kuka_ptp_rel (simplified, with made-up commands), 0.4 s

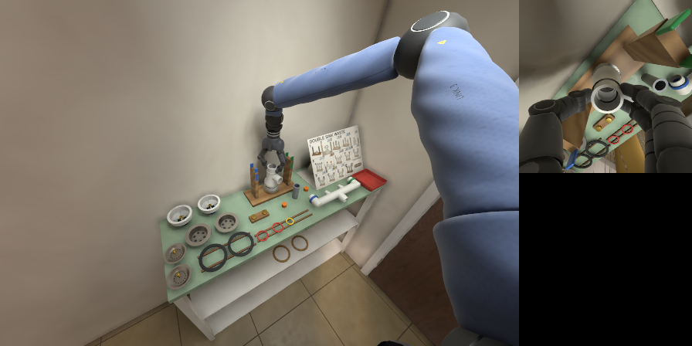R joints 116 25 -129 90 -63 23 -88, 862 -177 177, 0 0 -100, -48 -88 0, 41, tips 0 -31 176, 15 32 178, -15 33 178. Torso joints 727. Base. Head -8 38. Camera 144 -17 715, 78 -10 -62, -13 -99 0

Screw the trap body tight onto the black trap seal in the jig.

PTP_REL {A1 -3.41, A2 2.20, A3 6.39, A4 -0.86, A5 -5.64, A6 -3.07, A7 41.15}
GRIP(26.5)
